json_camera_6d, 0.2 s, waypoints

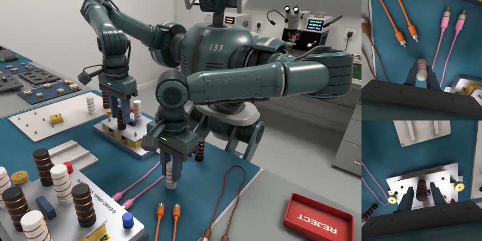R -175 -13 724, -2 87 49, -76 -33 56, 42. L -22 121 577, -3 87 49, -76 -34 55, 22. Base. Camera 430, 3 -87 -49
{"right": {"position": [-0.175, -0.013, 0.724], "rotation": [-0.650, 0.357, -0.671, -0.760, -0.331, 0.559], "gripper": 0.042}, "left": {"position": [-0.022, 0.121, 0.577], "rotation": [-0.648, 0.356, -0.674, -0.761, -0.338, 0.553], "gripper": 0.022}, "base": [0.000, 0.000, 0.000]}

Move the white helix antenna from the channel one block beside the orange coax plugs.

{"right": {"position": [-0.175, -0.013, 0.724], "rotation": [-0.649, 0.356, -0.672, -0.760, -0.332, 0.558], "gripper": 0.003}, "left": {"position": [-0.022, 0.123, 0.578], "rotation": [-0.647, 0.358, -0.673, -0.762, -0.337, 0.553], "gripper": 0.040}, "base": [0.000, 0.000, 0.000]}
